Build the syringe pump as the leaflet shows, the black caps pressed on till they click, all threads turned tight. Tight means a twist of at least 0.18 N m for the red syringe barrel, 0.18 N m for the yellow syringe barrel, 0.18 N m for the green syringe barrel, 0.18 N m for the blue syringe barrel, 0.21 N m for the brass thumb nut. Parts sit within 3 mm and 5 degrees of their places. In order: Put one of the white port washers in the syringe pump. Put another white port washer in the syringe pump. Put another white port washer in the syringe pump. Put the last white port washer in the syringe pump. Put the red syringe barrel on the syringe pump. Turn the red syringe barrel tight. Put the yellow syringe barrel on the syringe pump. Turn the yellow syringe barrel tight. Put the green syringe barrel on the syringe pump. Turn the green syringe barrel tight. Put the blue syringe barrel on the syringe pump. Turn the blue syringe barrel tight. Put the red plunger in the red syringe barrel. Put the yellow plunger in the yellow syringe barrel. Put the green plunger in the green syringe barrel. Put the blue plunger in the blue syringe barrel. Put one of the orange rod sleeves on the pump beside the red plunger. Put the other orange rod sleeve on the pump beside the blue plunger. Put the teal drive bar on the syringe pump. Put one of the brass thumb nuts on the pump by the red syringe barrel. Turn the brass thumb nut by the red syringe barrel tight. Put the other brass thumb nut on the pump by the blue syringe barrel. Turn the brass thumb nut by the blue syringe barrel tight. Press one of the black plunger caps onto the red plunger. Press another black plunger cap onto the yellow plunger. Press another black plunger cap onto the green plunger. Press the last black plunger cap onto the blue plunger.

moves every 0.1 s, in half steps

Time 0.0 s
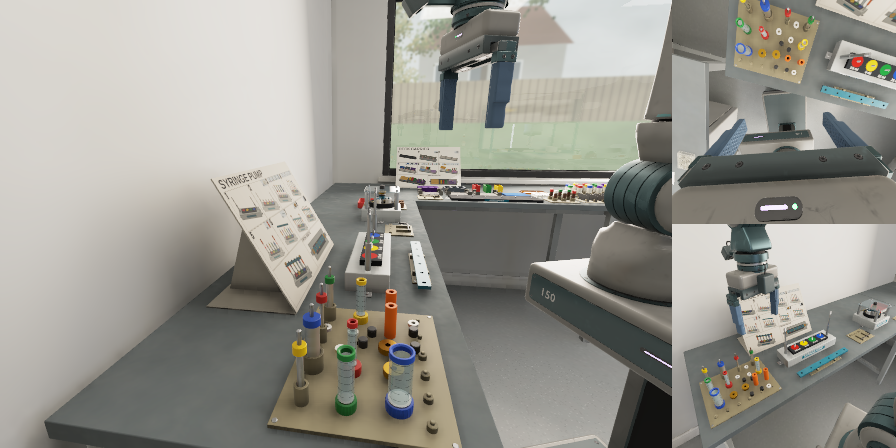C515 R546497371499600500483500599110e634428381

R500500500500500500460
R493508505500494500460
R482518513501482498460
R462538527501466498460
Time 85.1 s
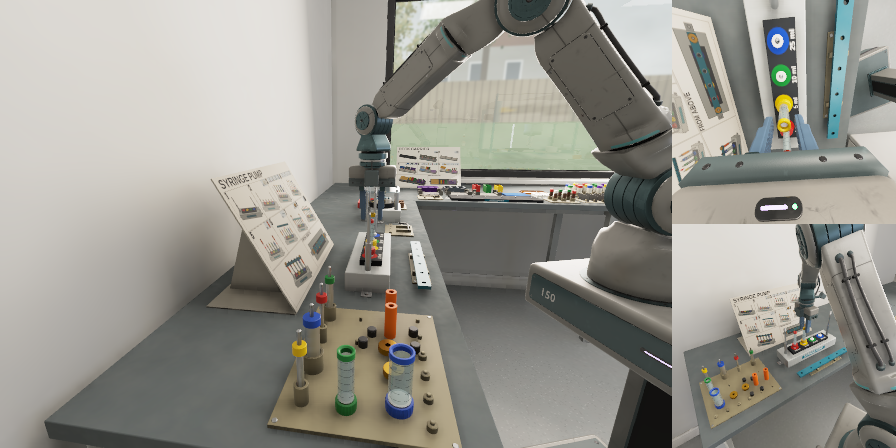C515 R522549448500600500600500492030e576448392

R500500500498386499500
R500500500498386499500e513494523
R499500502499386502500
R500500500499386502500
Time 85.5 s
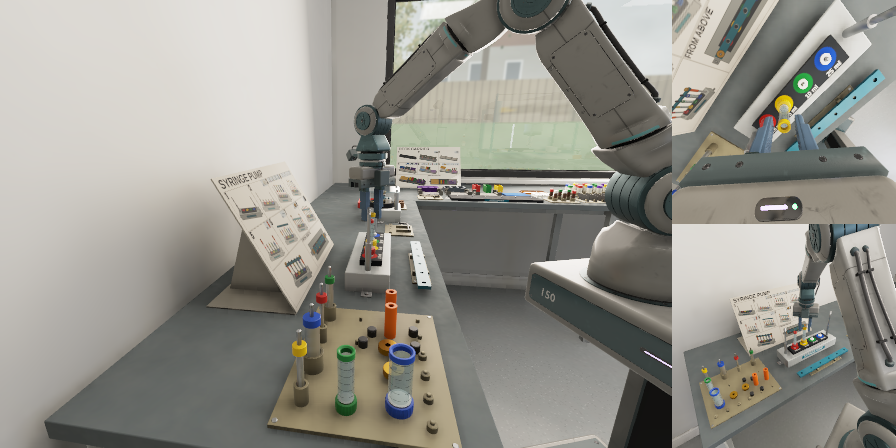C515 R522550448500600500574500567030e579447398

R500500500499386502500
R500500500500388500500
R500500500500388500500
R500500500498386499500
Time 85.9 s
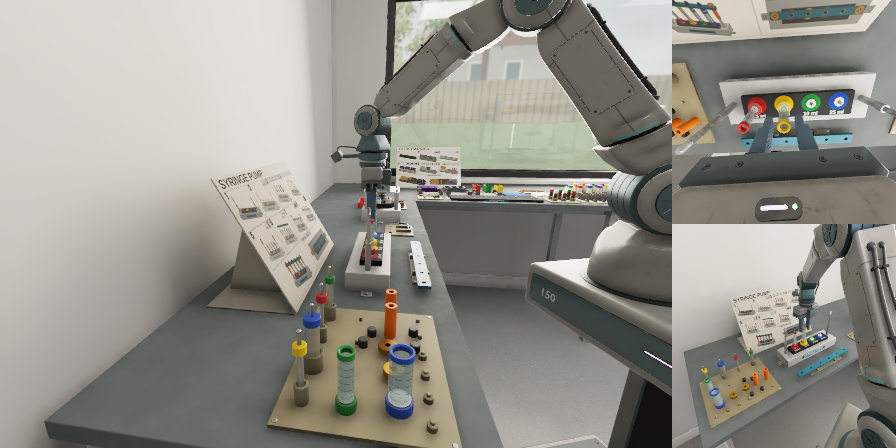C515 R522550448500600500504500600030e583446403

R500500500498386499500
R500500500499386502500
R500500500499386502500
R500500500499386502500
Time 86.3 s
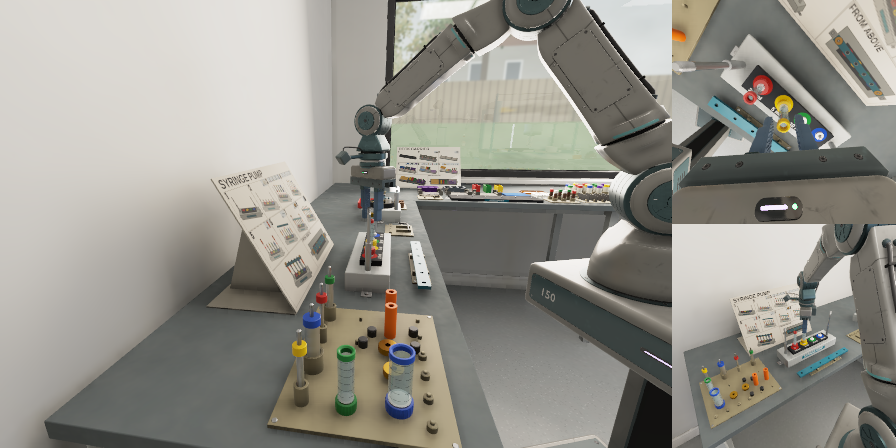C515 R522550448500600500431500572030e586445408

R500500500500388500500
R500500500500388500500
R500498500500386500500
R500500500497386501500
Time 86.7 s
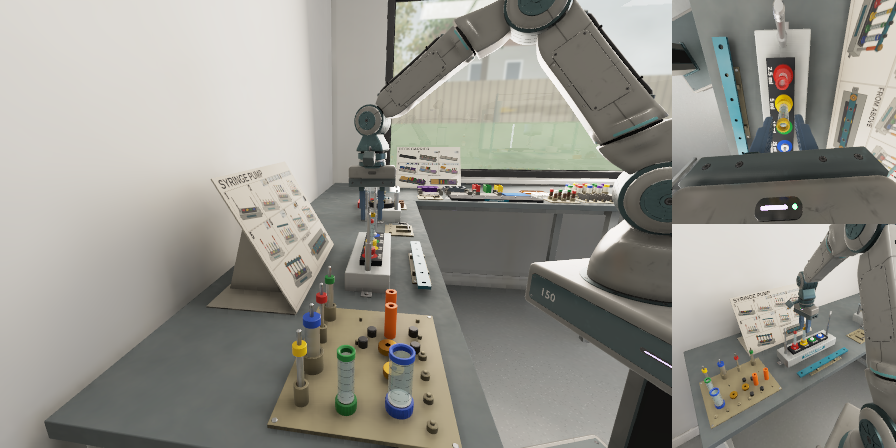C515 R522549448500600500401500510030e589445413

R500500500497386501500
R500500500500388500500
R500500500500386500500
R501500498498394499500
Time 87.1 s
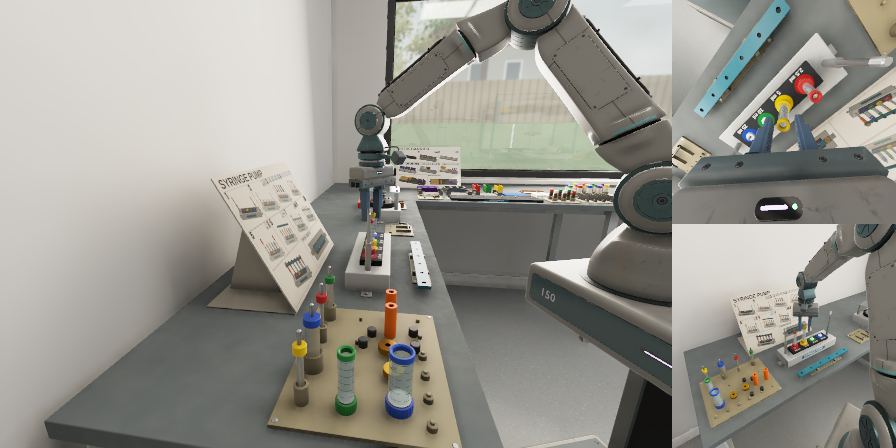C515 R522550448500600500430500428030e592446418

R500500500497432501500
R498500499499472502500
hold
R500500500500500500470
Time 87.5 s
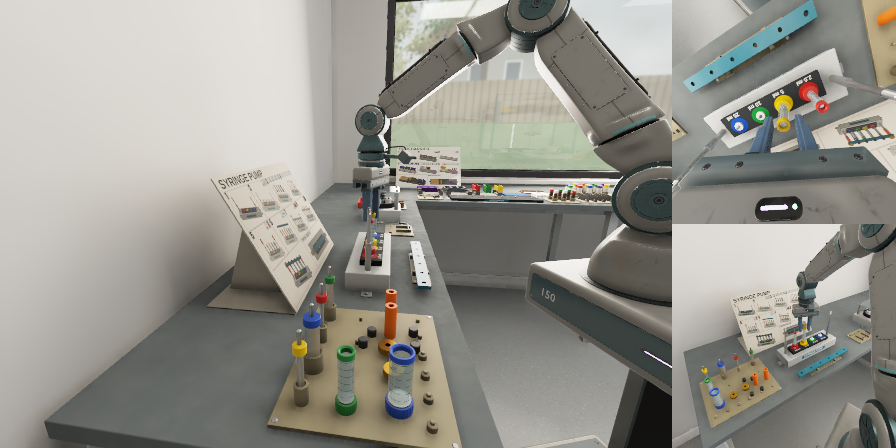C515 R522550448500600500447500415030e593446420

hold
hold
hold
R500500500500508500500
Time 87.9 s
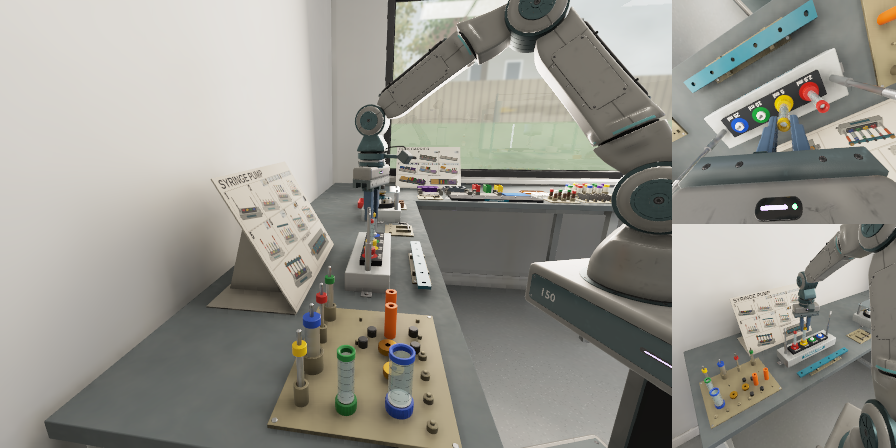C515 R522550448500600500446500416017e593446420

R500500500500546500500
R500500500500586500500
R500500500501608498500
R500500500503612499500
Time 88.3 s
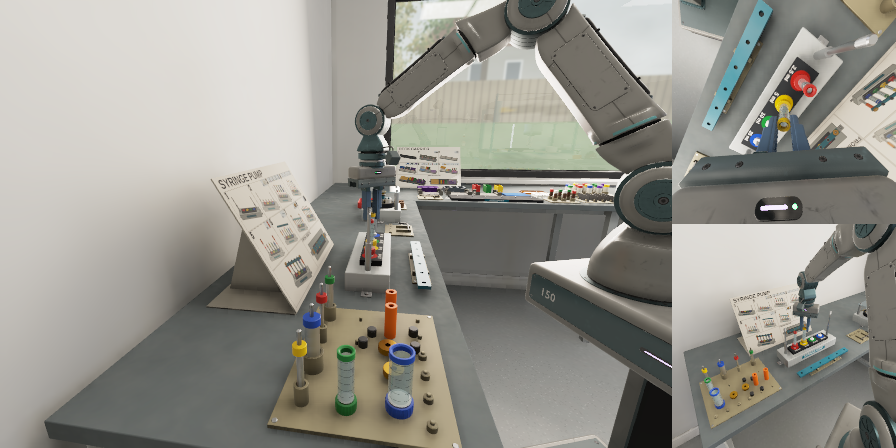C515 R522550448500600499413499451017e591446417

R500500500503614499500
R498500499501614498500
R498500499501614498500
R498500499501614498500
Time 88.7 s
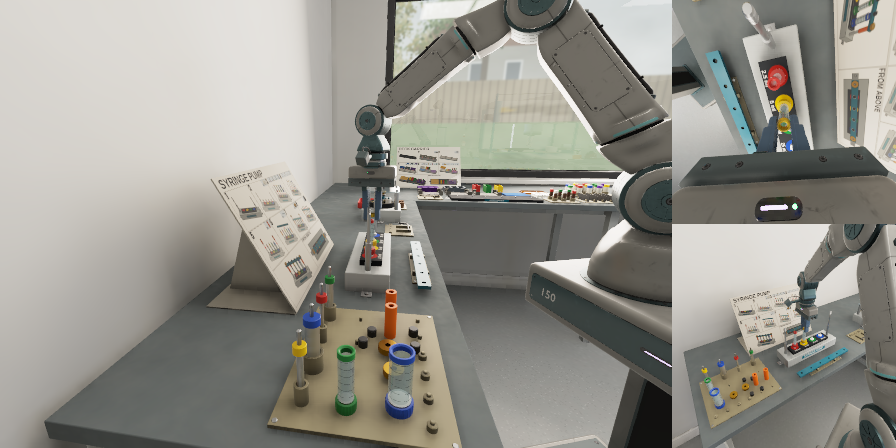C515 R522550448500600500408500538017e588445412

R498500499501614498500
R498500499501614498500
R498500499501614498500
R497500501501614498500
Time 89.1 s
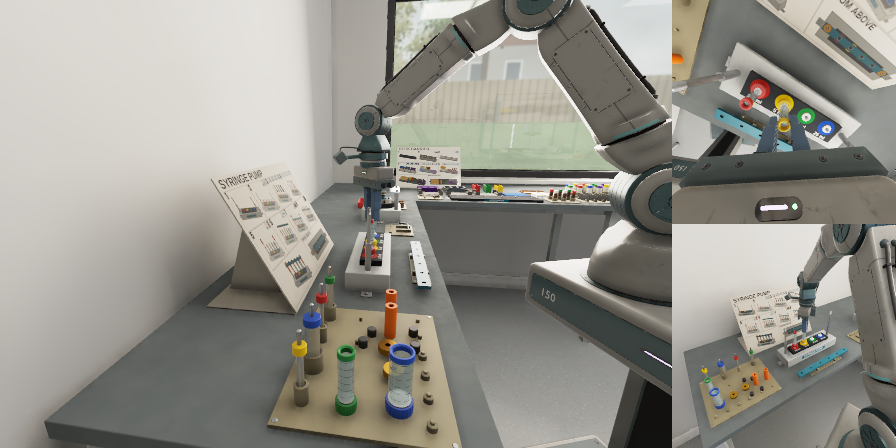C515 R522550448500600500464500593017e586445407

R497500501500612500500
R497500501502612501500
R497500501503614499500
R497500501503614499500
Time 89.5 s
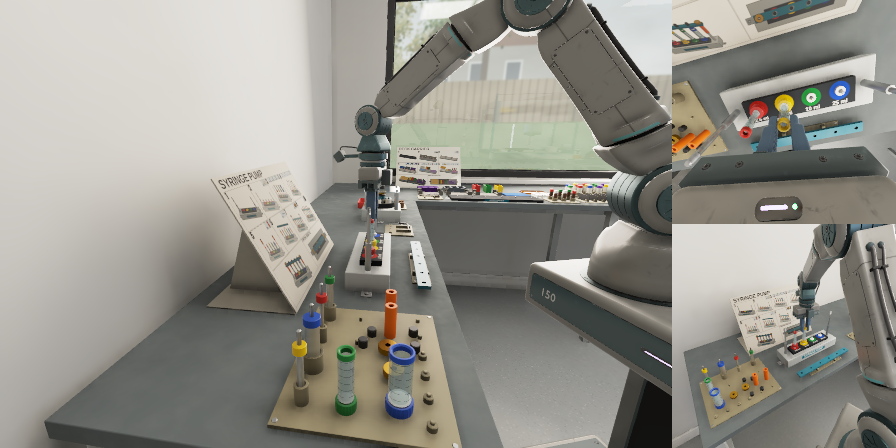C515 R522550448500600499541500591017e583446402

R497500501501614498500
R496500503501614498500
R498500504503614499500
R498500504503614499500
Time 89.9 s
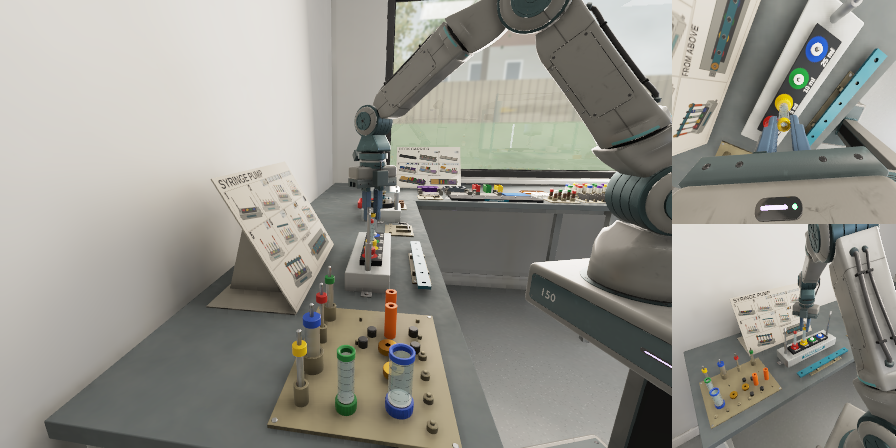C515 R522550448500600499594500534017e579447397

R498500504503614499500
R498500504501614498500
R501500503501614498500
R501500503501614498500
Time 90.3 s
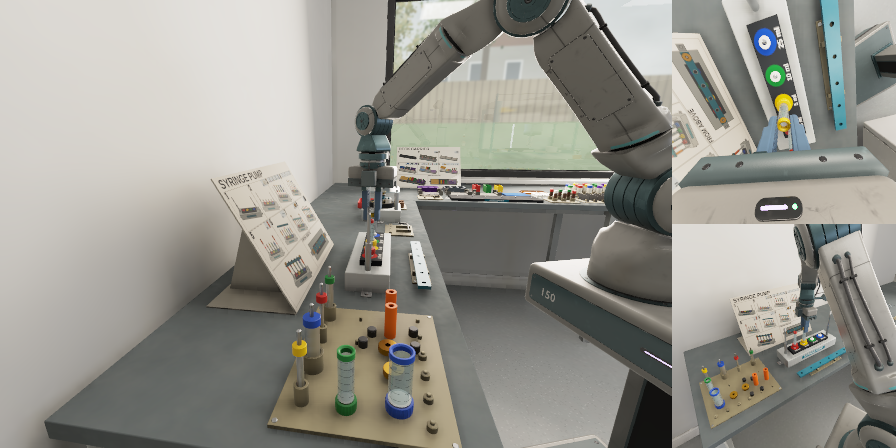C515 R522550448499600499594500465017e576449392

R501500503502614496500
R501500503502614496500
R501500503501614498500
R501500503501614498500
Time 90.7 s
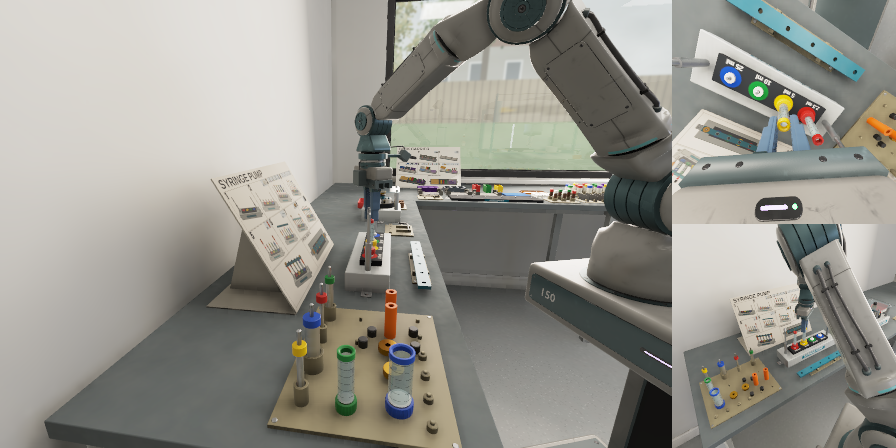C515 R522550448500600499530500405017e571452386

R504500502501614498500
R504500502501614498500
R504498502501614498500
R504498502501606498500
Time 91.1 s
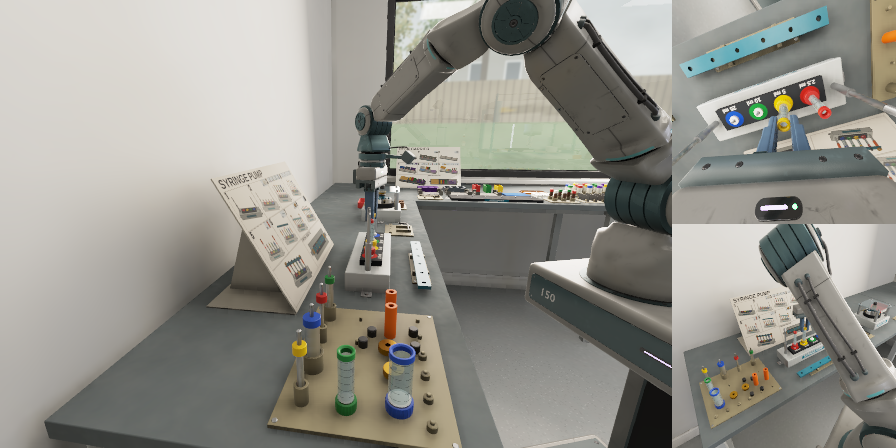C515 R522550448499600499461499408017e567456380

R502498501501568498500e478522477
R502498501501528498500
hold
hold
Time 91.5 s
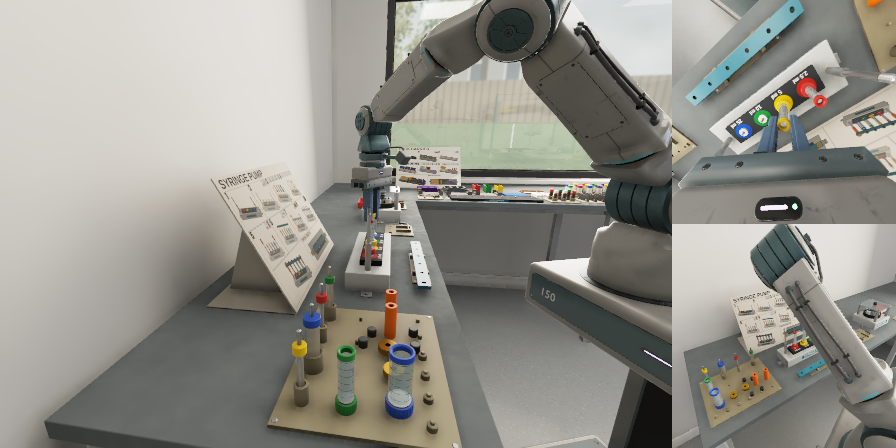C515 R522550448499600500435499424017e564459377

R502498501501500498522
hold
hold
hold
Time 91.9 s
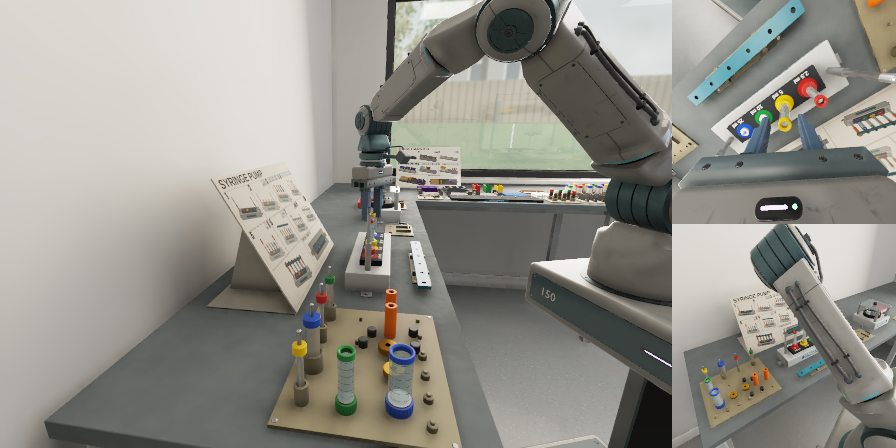C515 R522550449500600500435500424039e564459377

R498502499500492500500
R500500500500454500500
R500500500500414500500
R502500501500392500500
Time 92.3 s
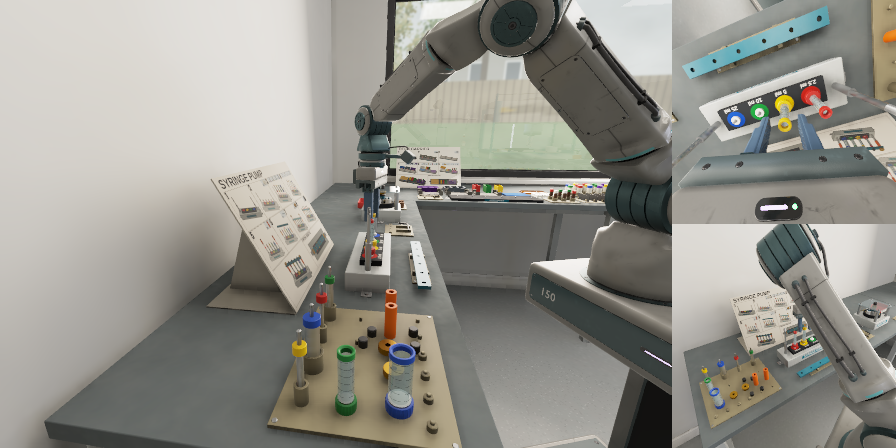C515 R522550448500600500470500405039e566457379

R500500500497386501500
R500500500497386501500
R500500500499386502500
R501500498499386502500
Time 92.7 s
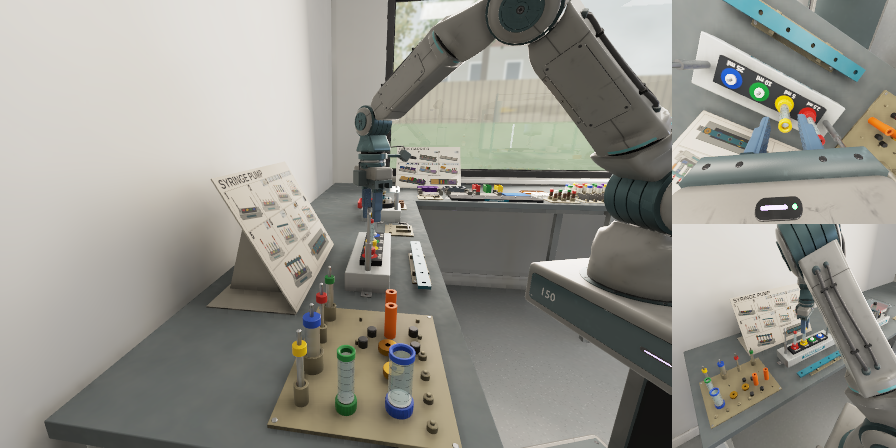C515 R522550448500600500548500412039e571452386

R501498498500386500500
R499498502500388500500
R498500499499388502500
R500500500499386502500
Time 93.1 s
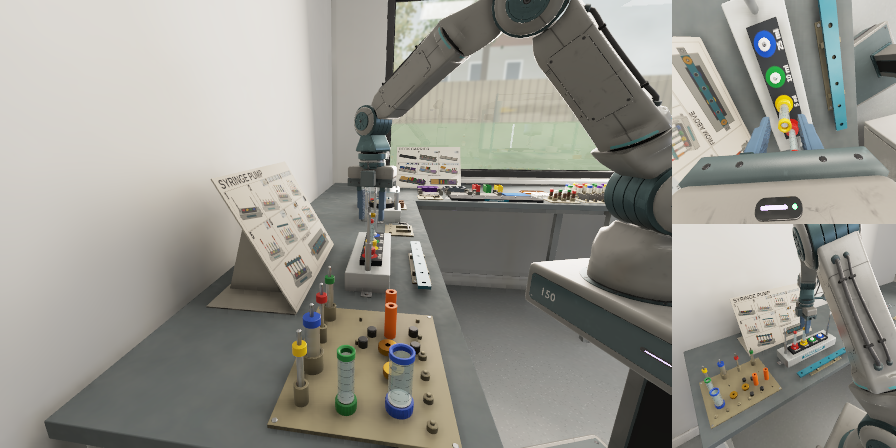C515 R522550448500600500596500473039e575449392

R500500500499386502500
R500500500498386499500
R500500500498386499500
R500502500500386500500
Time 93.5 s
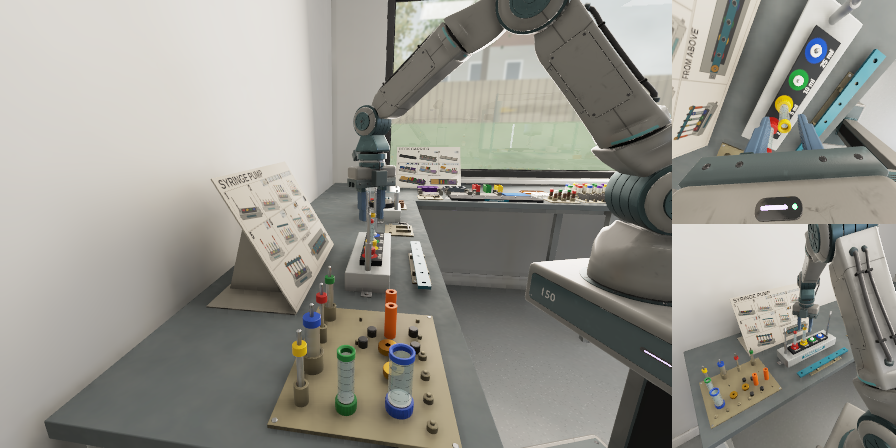C515 R522550448500600500586500551039e579447398

R500504500499388502500
R500508500499388502500
R500512500497386501500
R500516500500386500500
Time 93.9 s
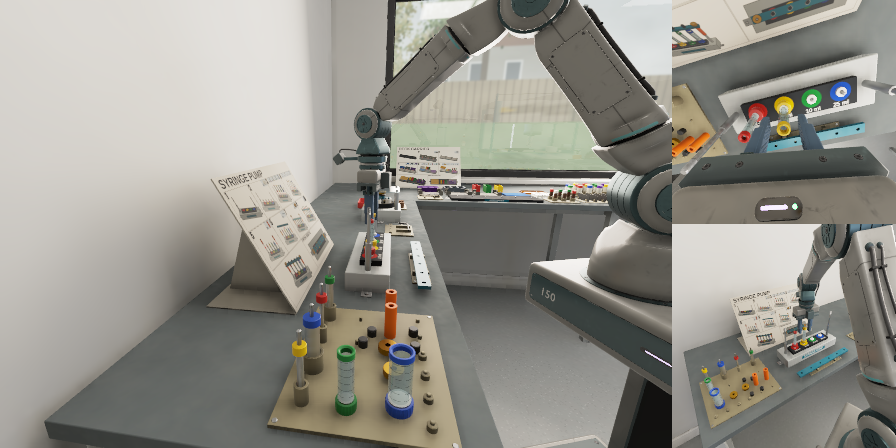C515 R522552448500600499523501597039e582446403

R500520500500386500500
R501522498500388500500
R502524501497388501500
R500524500497386501500
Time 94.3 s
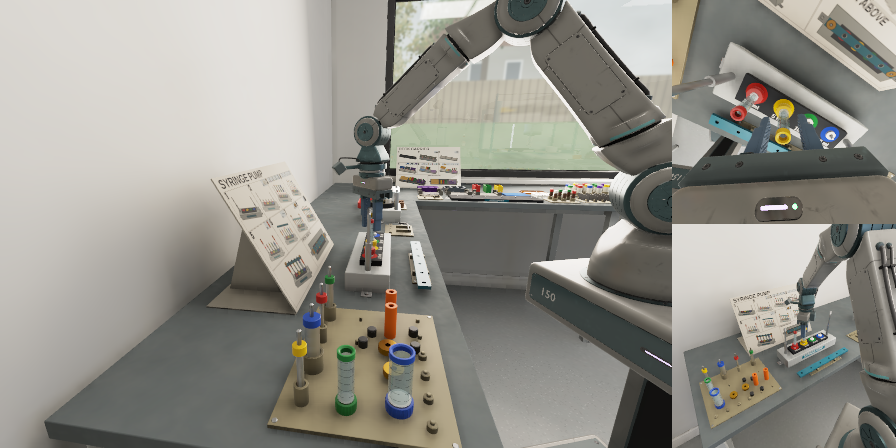C515 R522556448500600499447501585039e583447409

R500526500499386502500
R501526498500386500500
R500524500500386500500
R500522500499386502500
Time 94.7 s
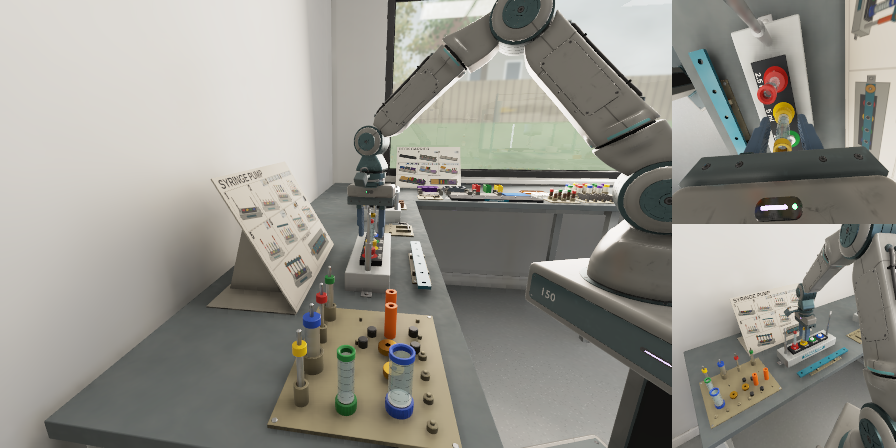C515 R522561448500600500402500520039e585449416

R500520500499388502500
R500518500499388502500
R500514500500386500500
R500512500498386499500
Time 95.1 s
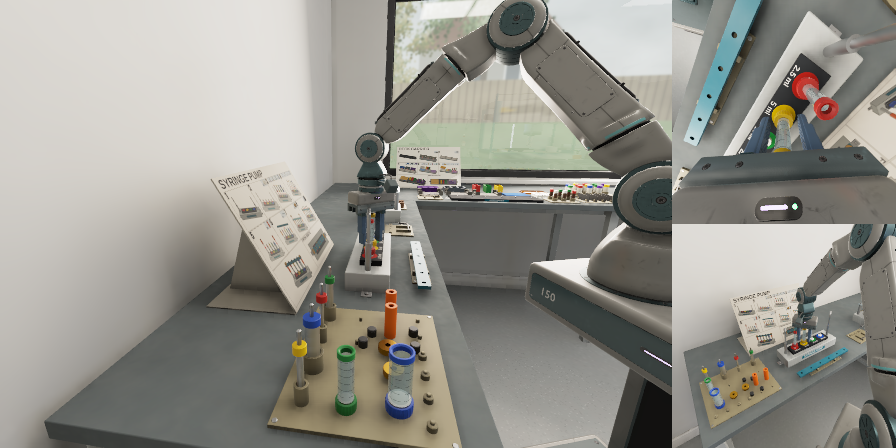C515 R522565448500600500417500444039e587452424

R500506500498394499461
R500504500499432502500
R500500500499472502500e502500501
hold
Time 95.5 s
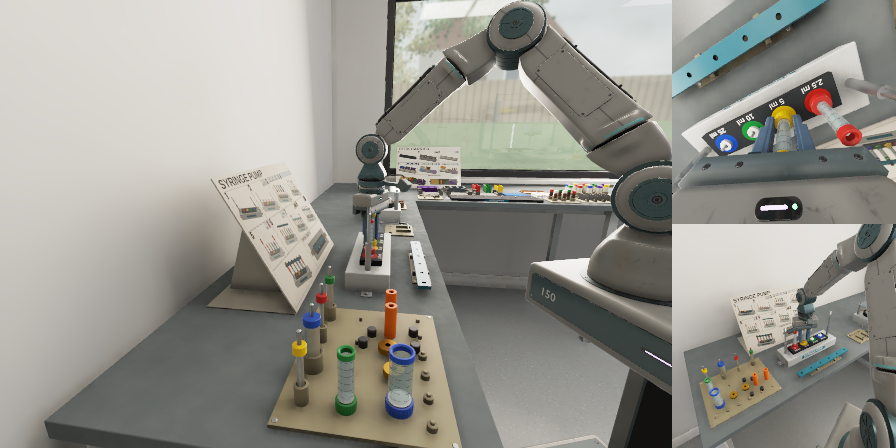C515 R522565448500600500447500415025e588453428

R500500500500508500500
R500500500500544500500
R500500500500582500500
R500500500500604500500
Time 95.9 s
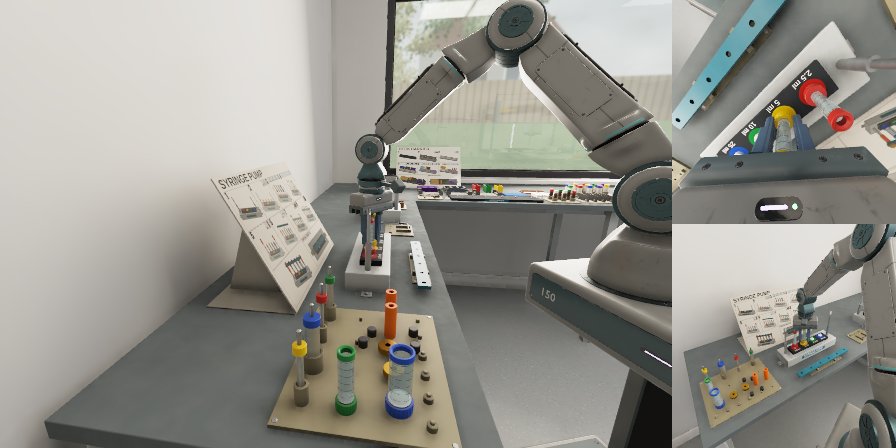C515 R522565448500600499419500441025e587452425

R500500500503610499500
R500500500503610499500
R498500499501610498500
R498500499501610498500
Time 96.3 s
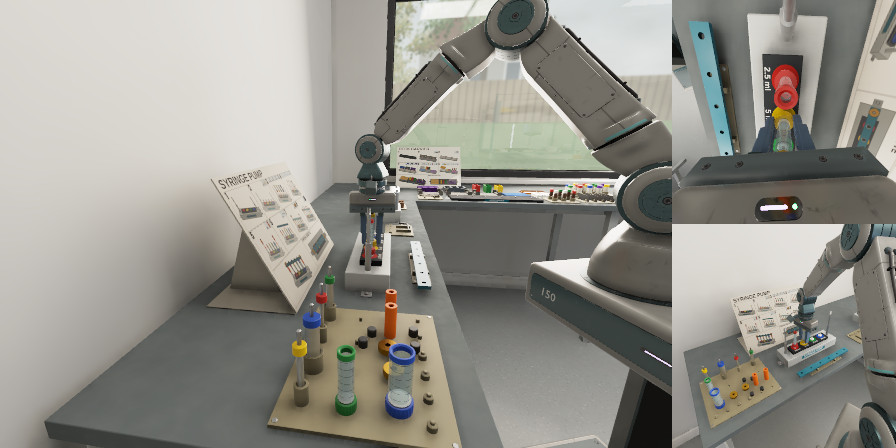C515 R522565448500600500401500515025e584451419

R498500499501608498500
R498500499501608498500
R498500499501610498500
R498500499501610498500
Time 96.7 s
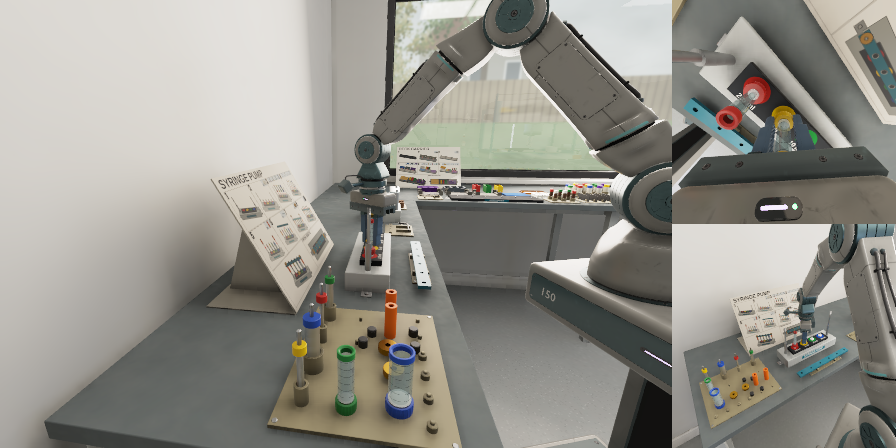C515 R522566448500600500440500580025e580451413

R498500499501608498500
R497500501500608500500
R497500501500610500500
R497500501501610498500
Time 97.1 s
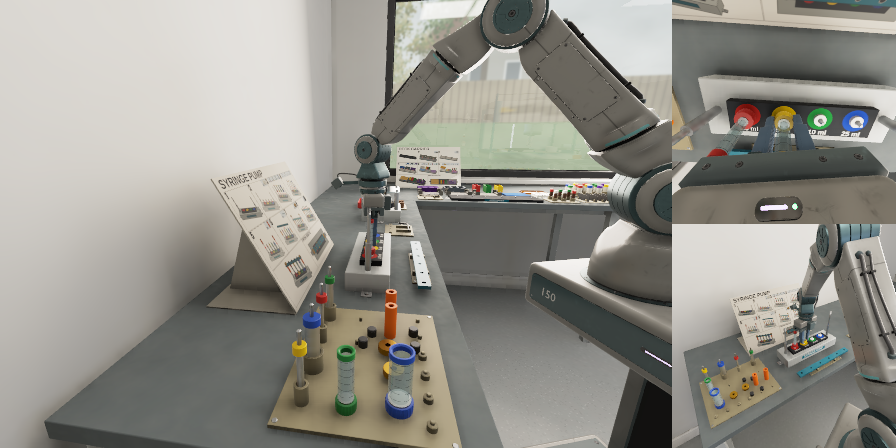C515 R522566448500600499502501600025e577451407

R497500501503610499500
R497500501503608499500
R497500501503608499500
R497500501503610499500
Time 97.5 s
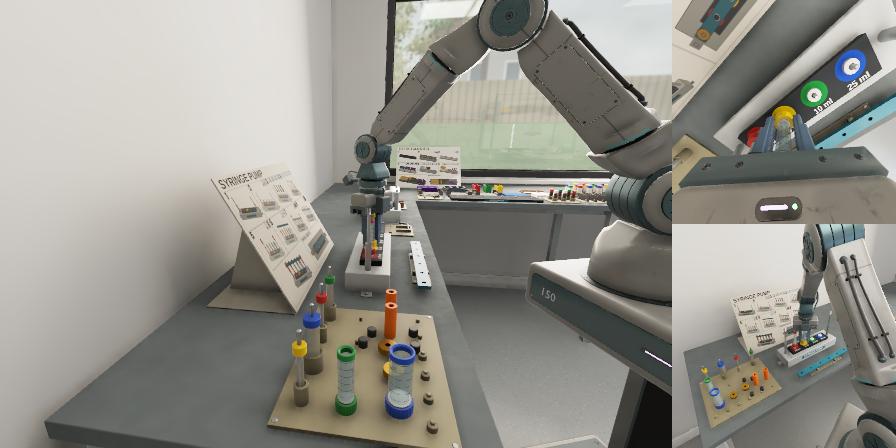C515 R522566448500600499578501563025e573452401

R499500502503610499500
R499500502501610498500
R499500502501608498500e474518463
R499500502501608498500
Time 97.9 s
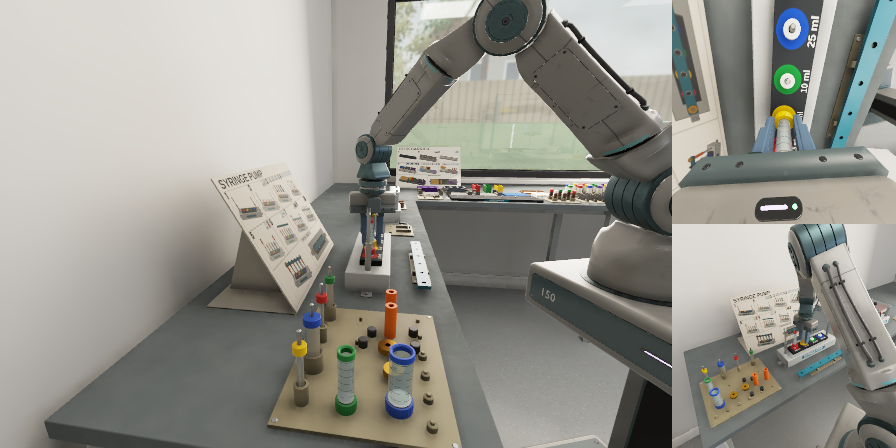C515 R522566448499600499600501491025e569455395

R499500502502610496500
R499500502502610496500
R501500503501610498500
R501500503501608498500
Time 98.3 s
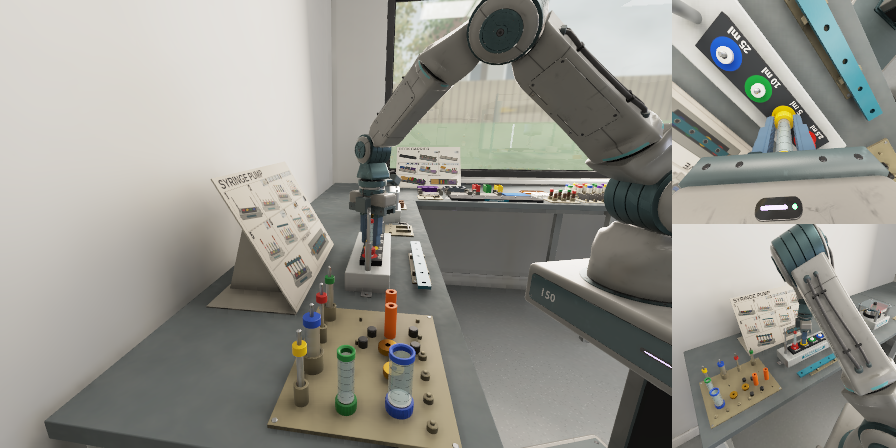C515 R522566448500600500572500430025e565458388

R501500503501608498500
R501500503501610498500
R501500503501610498500
R502500501501610498500
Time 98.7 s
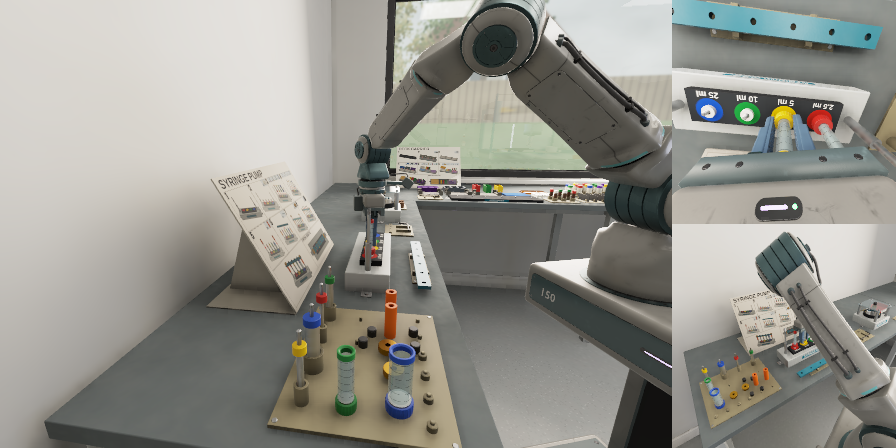C515 R522566448500600500493500400025e560463382

R502500501501606498500
R502500501501588498500
R502500501501566498500
R502500501501544498500e487518486
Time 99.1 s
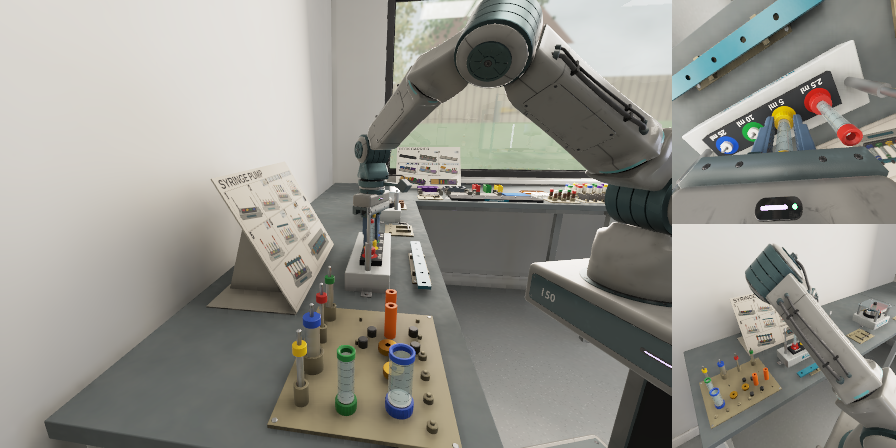C515 R522566448500600500442500419026e557468377

R500500500500528500500
hold
hold
hold
R502500501500502500514
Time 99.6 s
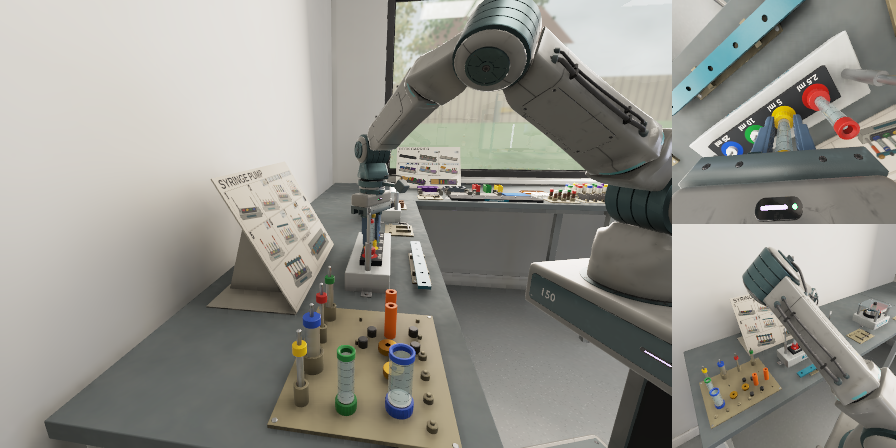C515 R522566448500600500436500423026e556469376

hold
hold
hold
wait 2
R500488500
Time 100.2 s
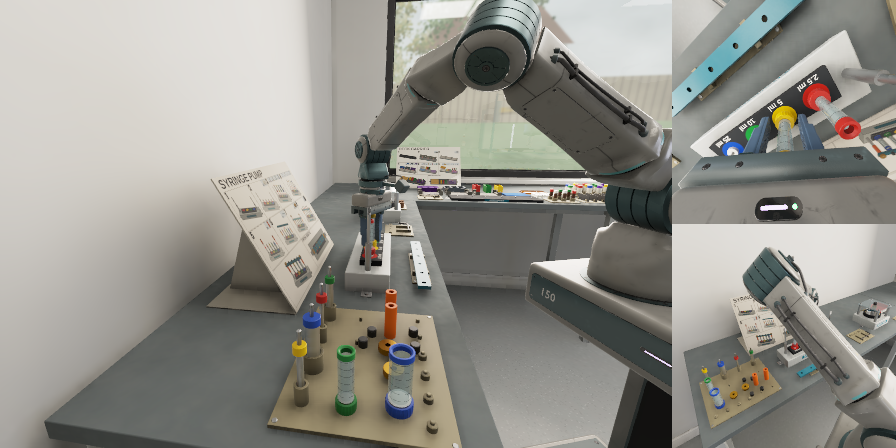C515 R522566448500600500435500424040e556469376

R500470500
R500442500
R498418499
R499400497500498500500
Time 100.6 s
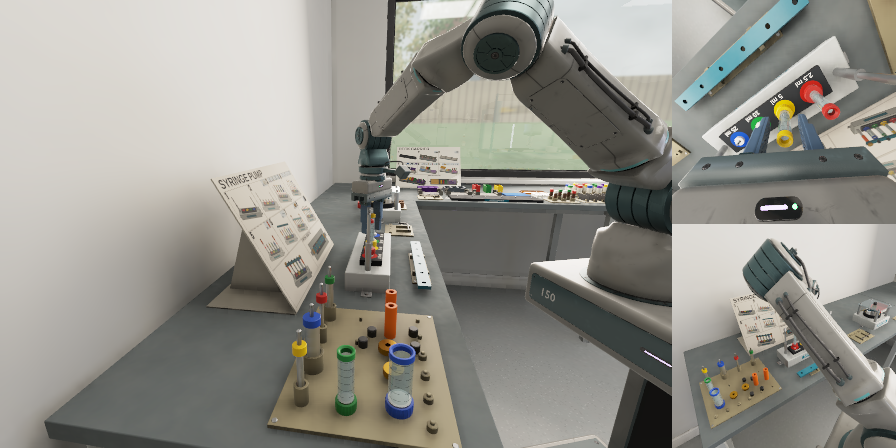C515 R522555448500600500435500424040e560464375

R499394493498494499500
R495400475498476499500
R490412451500454500500
R486438424500430500500e551458464
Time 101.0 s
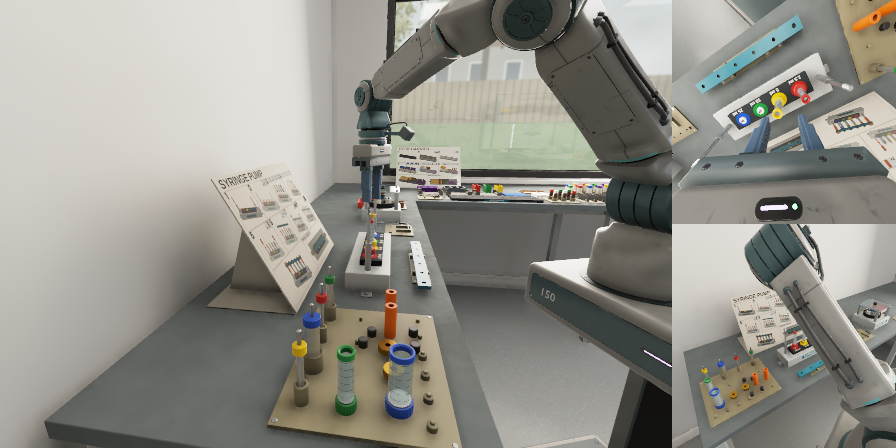C515 R521535443500600500449500414040e569455372

R483464405500412500500
R480488394500400500500
R479496391500398500500
R481500392498398499500
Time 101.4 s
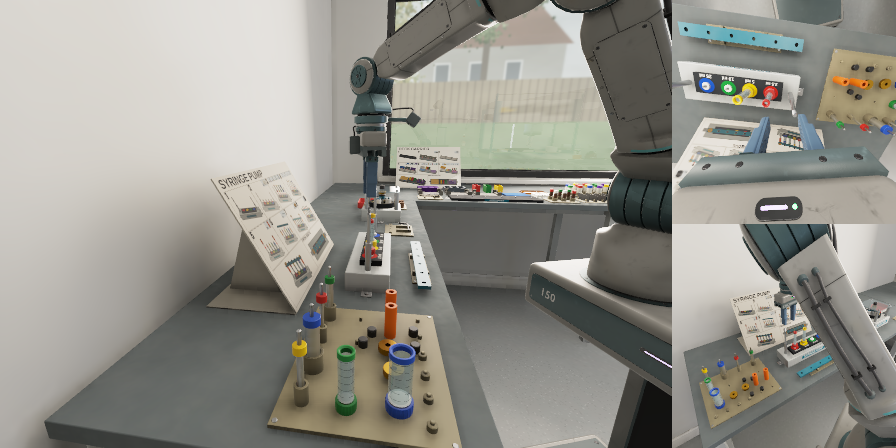C515 R518530423500600500513500401040e580447365

R479500391498398499500
R479500391498396499500
R480500389499396502500
R479500391499398502500
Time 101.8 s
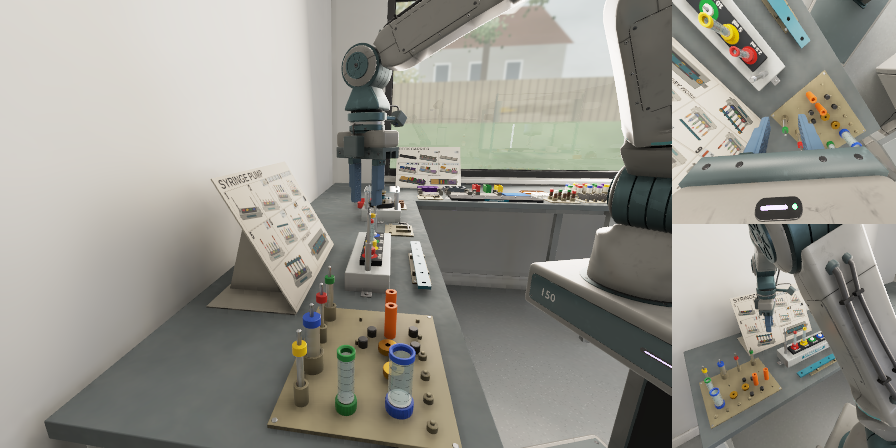C515 R513530400500600500576500435040e588443362

R479500391497398501500
R479500391498398499500
R479502391498398499500
R481510392500398500500
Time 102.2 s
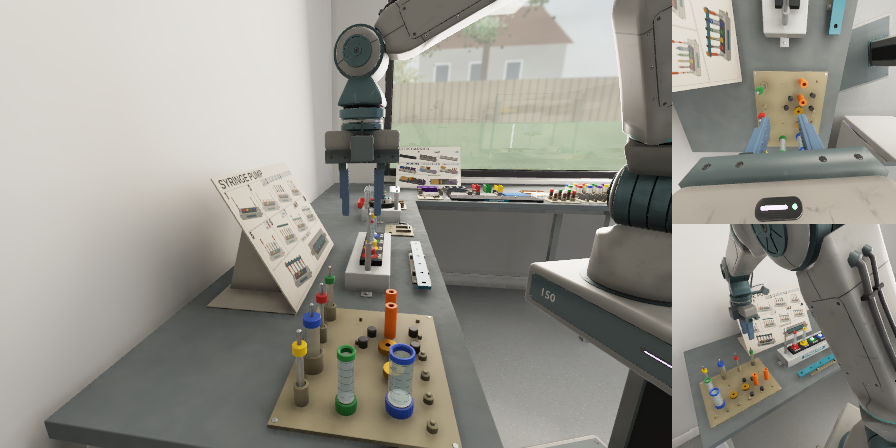C515 R509530377500600500600500502040e590442360

R481524396499400502500
R481542401497406501500e480518473
R482556406498414499500
R484566412500418500500
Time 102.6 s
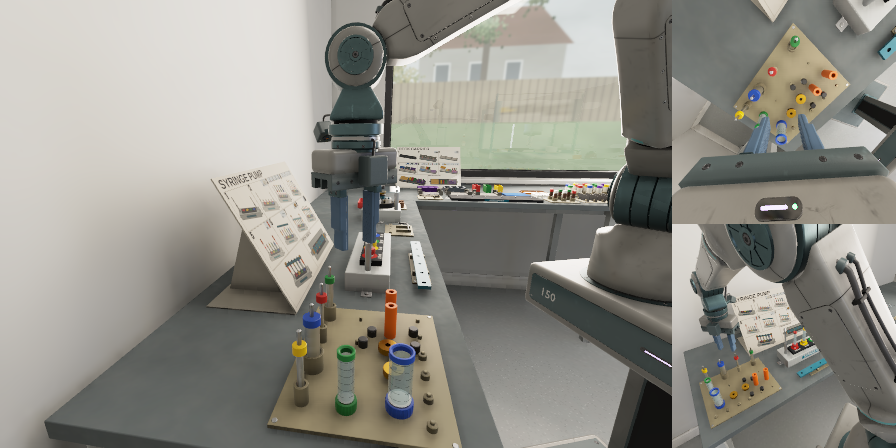C515 R506538357500600500577500564040e587445355

R484570416500422500500
R486570422498424499500
R486564424498428499500
R489548444497446501500
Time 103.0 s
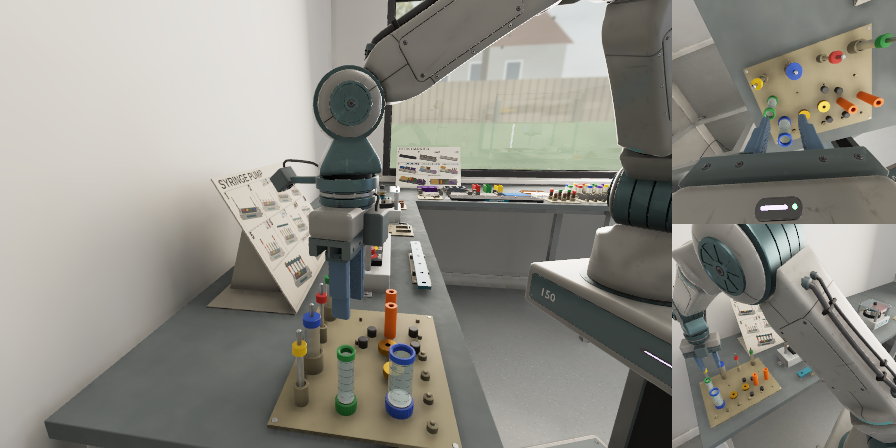C515 R503550342501600500538499592040e580452350

R494528465499466502500
R497512485499484502500
hold
hold
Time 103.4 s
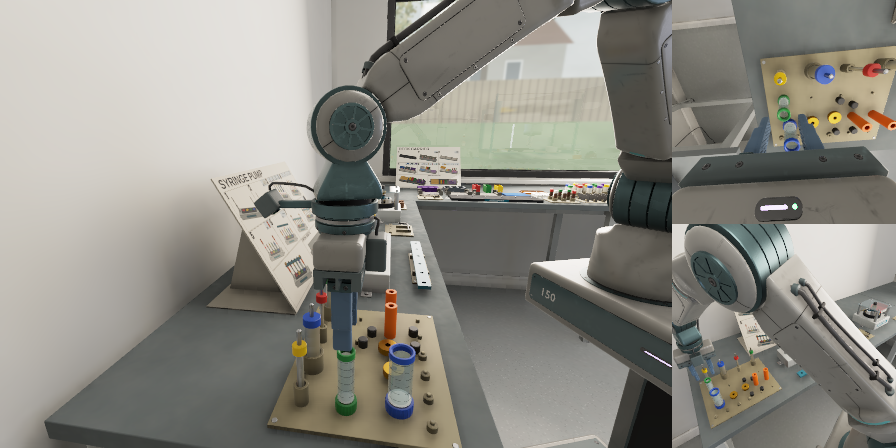C515 R502556335500600500517500599040e578454349

hold
R500510500
R499522497
R499532497
